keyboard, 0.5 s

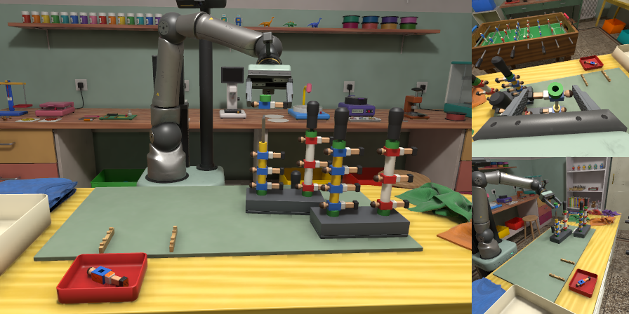R 83 102 890, -5 58 -82, -100 0 6, 88. Base. Camera 393, 0 27 96, 100 -1 0

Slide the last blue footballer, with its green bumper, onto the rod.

> f8 s1 x10
